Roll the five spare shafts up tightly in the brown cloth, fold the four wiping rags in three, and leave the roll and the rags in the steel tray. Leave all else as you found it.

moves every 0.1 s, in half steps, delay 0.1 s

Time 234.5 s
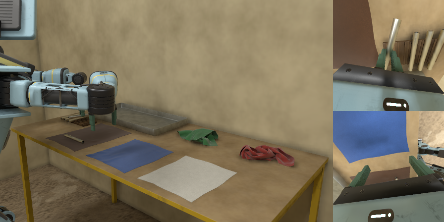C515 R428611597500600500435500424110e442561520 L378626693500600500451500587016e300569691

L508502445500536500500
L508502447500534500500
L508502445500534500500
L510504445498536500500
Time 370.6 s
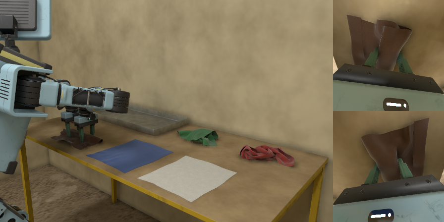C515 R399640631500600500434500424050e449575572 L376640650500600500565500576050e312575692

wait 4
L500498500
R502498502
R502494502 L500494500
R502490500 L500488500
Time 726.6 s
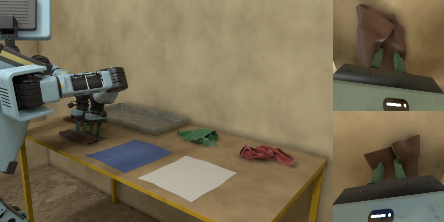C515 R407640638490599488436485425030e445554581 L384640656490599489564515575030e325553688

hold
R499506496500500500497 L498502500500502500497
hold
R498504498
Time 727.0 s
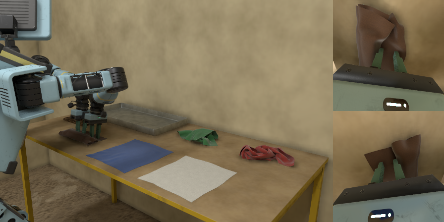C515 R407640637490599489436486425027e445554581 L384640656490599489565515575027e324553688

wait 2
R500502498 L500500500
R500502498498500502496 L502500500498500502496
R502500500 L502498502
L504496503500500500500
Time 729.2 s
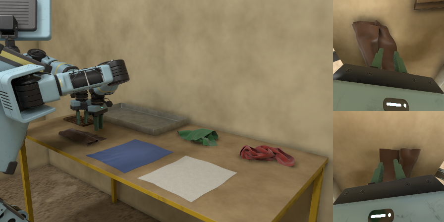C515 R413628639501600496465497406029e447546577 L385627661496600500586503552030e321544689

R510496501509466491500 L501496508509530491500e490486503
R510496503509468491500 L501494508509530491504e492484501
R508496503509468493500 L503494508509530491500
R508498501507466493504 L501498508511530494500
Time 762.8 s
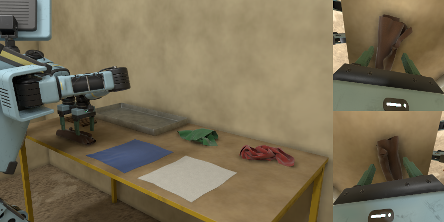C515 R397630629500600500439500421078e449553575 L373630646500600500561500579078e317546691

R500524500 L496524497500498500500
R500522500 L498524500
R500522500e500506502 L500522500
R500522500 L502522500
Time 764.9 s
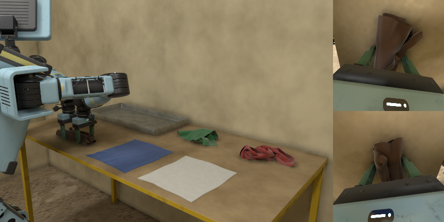C515 R397641629501600500440500420074e448559577 L373640646500600500560500580074e319553691

hold
R498500498500500500496 L498500498500500500497
hold
R500500500500500500496 L500500500500500500496
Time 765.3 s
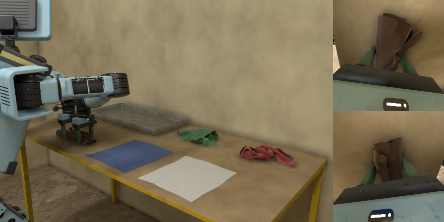C515 R397641629501600500440500420067e448559577 L373640646500600500560500580068e319553691

R500502500500500500497 L500500500
R500502500500500500497 L500500500500500500496
hold
L500500500
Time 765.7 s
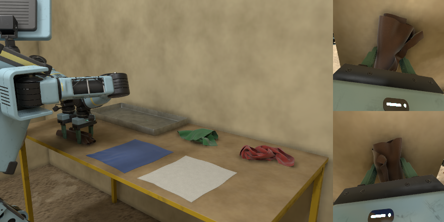C515 R397641629501600500440500420060e448559577 L373640646500600500560500580060e319553691

R500500500
R500500500500500500497 L500500500500500500497
hold
R500500500
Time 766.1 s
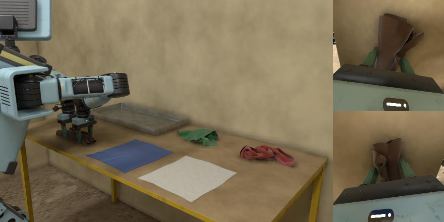C515 R397641629501600500440500420057e448559577 L373640646500600500560500580057e319553691

hold
R500500500502500500495 L500500500500500500495
hold
R500500500500500500497 L500500500500500500497
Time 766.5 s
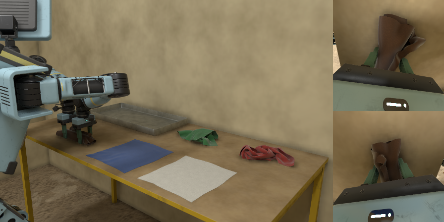C515 R397641628500600500440501420052e448559577 L373640646500600500560500580053e319553691

hold
R500500500500500500495 L500500500500500500495
hold
hold
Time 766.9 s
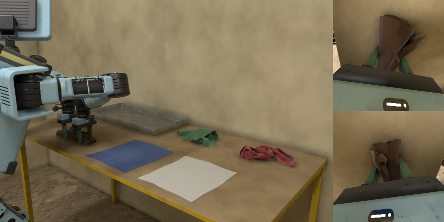C515 R397641628500600500440500420050e448559577 L373640646500600500560500580050e319553691

hold
R500500500500500500495 L500500500500500500495
hold
hold
hold
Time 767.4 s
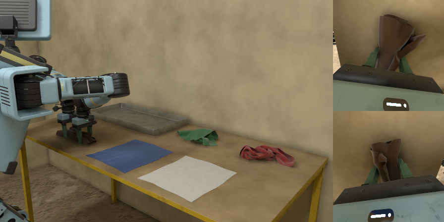C515 R397641628500600500440500420050e448559576 L373640646500600500560500580050e320553691

hold
hold
hold
hold
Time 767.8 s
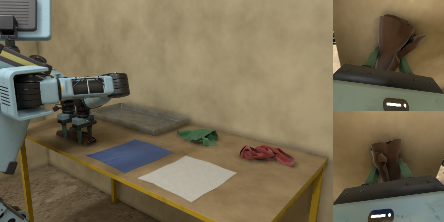C515 R397641628500600500440500420050e448559576 L373640646500600500560500580050e320553691

hold
hold
hold
hold
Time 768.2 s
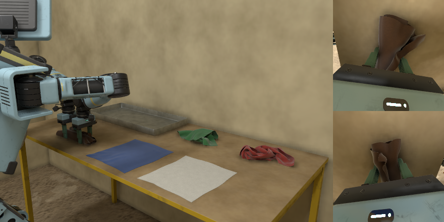C515 R397641628500600500440500420050e448559576 L373640646500600500560500580050e320553691

hold
hold
hold
hold
hold
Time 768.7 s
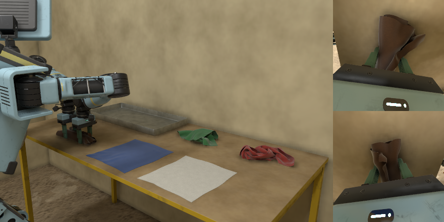C515 R397641628500600500440500420050e448559576 L373640646500600500560500580050e320553691

hold
hold
hold
hold
hold
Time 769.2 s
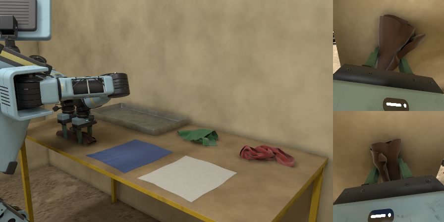C515 R397641628500600500440500420050e448559576 L373640646500600500560500580050e320553691

hold
hold
hold
hold
hold
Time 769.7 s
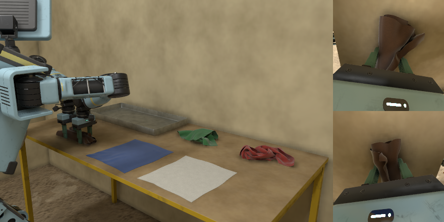C515 R397641628500600500440500420050e448559576 L373640646500600500560500580050e320553691

hold
hold
hold
R500500500
hold
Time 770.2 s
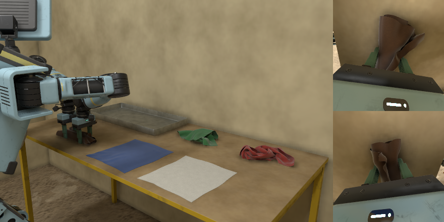C515 R397641628500600500440500420050e448559576 L373640646500600500560500580050e320553691

hold
hold
hold
hold
hold
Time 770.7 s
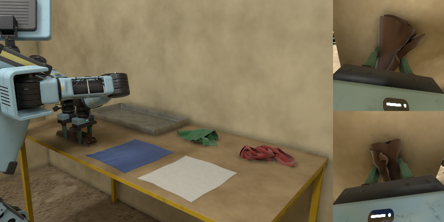C515 R397641628500600500440500420050e448559576 L373640646500600500560500580050e320553691

hold
hold
hold
hold
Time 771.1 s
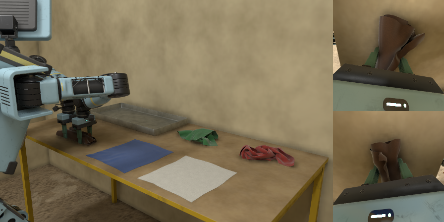C515 R397641628500600500440500420050e448559576 L373640646500600500560500580050e320553691

hold
hold
hold
R500498500
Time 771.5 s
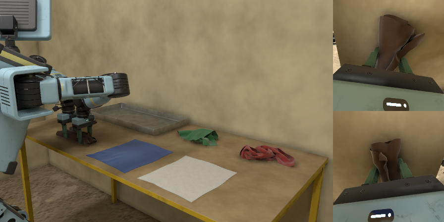C515 R397641628500600500440500420050e448559576 L373640646500600500560500580050e320553691

L500498500e502492498
R500496500 L500496500
hold
R500494500 L500494500
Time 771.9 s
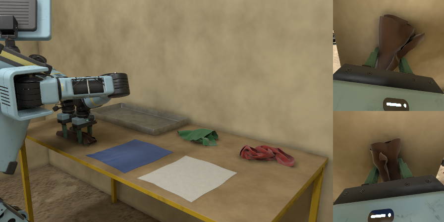C515 R397641628500600500440500420050e448559576 L373640646500600500560500580050e320552690

R500492500 L500492500
R500490500 L500490500
R500490500 L500490500
R500490500 L500490500
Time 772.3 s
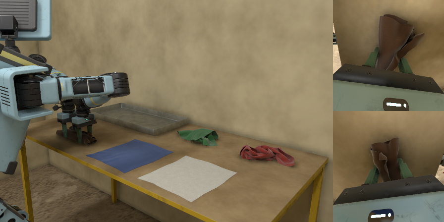C515 R397640628500600500440500420050e448559576 L373639646500600500560500580050e320551690

L500492500
R500496500
R500496500
hold
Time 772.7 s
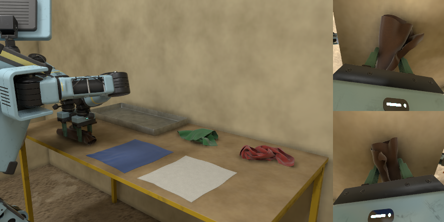C515 R397639628500600500440500420050e448558576 L373638646500600500560500580050e319551690

hold
hold
hold
hold
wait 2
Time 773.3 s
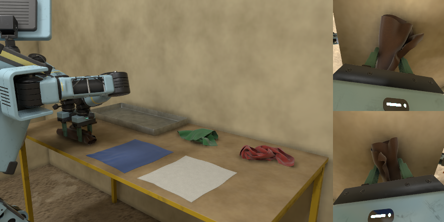C515 R397638628500600500440500420050e448558576 L373638646500600500560500580050e319551690

hold
hold
hold
R502496500 L502494500
R502494502 L504492503
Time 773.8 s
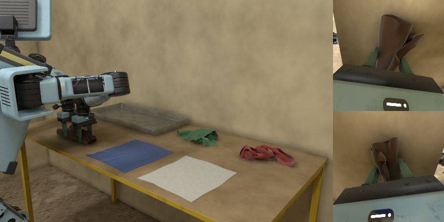C515 R397638628500600500440500420050e448558576 L373638646500600500560500580050e319551690

R505490505 L505488505
R507486509 L507484507
R508480511 L508480511
R508478511 L510476514
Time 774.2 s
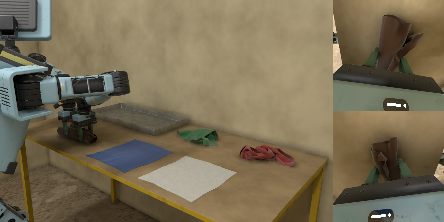C515 R398637630500600500440500420050e449557576 L374636647500600500560500580050e319550690

R510478512 L512476514
R512480514 L514478514
R516480516e498486502 L515480518
R519482521500502500500e495486505 L521482525
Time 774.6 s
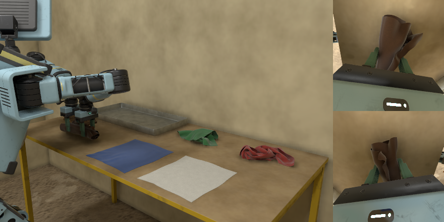C515 R400632632500600500440500420050e449555576 L376632650500600500560500580050e318548691

R524486528e497492504 L526484532500502498500
R528488530500502500500e497500506 L529488535500502500500
R531488535500504500500e495500509 L533486537500502500500
R531488535e495496507 L533486539500502500500
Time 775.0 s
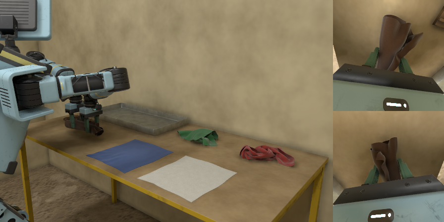C515 R405629638500600500439500421050e448553576 L382629656500600500561500579050e318547691

R531488535500504500500e492496511 L531488539502504498500
R531488535e492496511 L531488539
R533488535500504500500 L533488539500502500500
R533488535 L533488539500504500500
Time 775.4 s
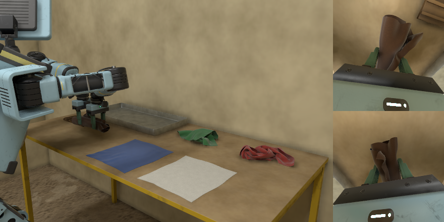C515 R412627647500600500437500422050e446553579 L390626665500600500563500577050e321548689

R530490531500504498500 L527490534
R525492526 L522490529
R519494519 L515492520502502500500
R514496512498502500500 L510494514e509498495
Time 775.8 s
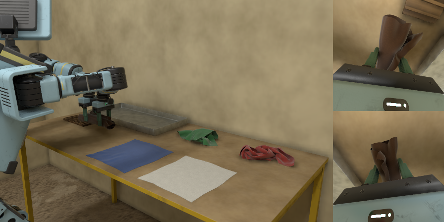C515 R418625653500600500435500424050e445553582 L395625671500600500565500576050e323549688

L505496507e505494497
Le502496498
hold
hold
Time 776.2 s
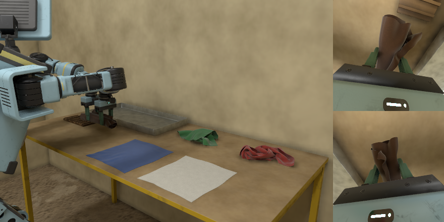C515 R419625655500600500435500424050e444554583 L397624673500600500565500576050e324549688

hold
hold
hold
hold
